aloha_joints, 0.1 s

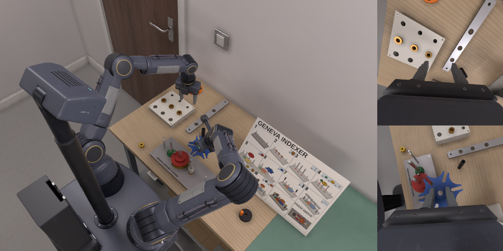R joints 18 36 40 108 -24 37 -48, 452 -38 159, 9 49 -87, 99 -17 1, 26. L joints 2 49 10 66 -30 69 40, 600 201 142, 1 0 -100, 39 -92 0, 58. Torso joints 518. Base. Camera -132 -559 1292, 43 44 -79, 72 -69 0
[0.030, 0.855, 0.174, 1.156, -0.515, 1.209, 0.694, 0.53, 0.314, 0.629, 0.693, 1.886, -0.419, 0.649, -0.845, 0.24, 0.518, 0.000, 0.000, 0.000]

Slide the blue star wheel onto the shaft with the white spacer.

[0.030, 0.854, 0.174, 1.158, -0.516, 1.209, 0.695, 0.53, 0.335, 0.581, 0.707, 1.966, -0.406, 0.612, -0.837, 0.00, 0.518, 0.000, 0.000, 0.000]
